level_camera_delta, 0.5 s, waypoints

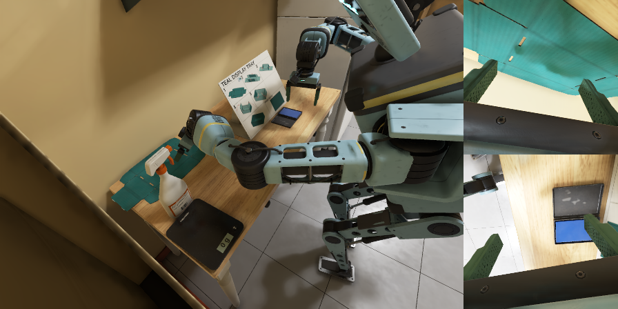R 253 509 837, 0 100 0, -88 0 48, 110. L -281 578 659, -57 80 19, -30 1 -95, 110. Base. Camera 658, -8 69 72, 99 12 0

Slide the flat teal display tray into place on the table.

R500500500 L471557498500500499500
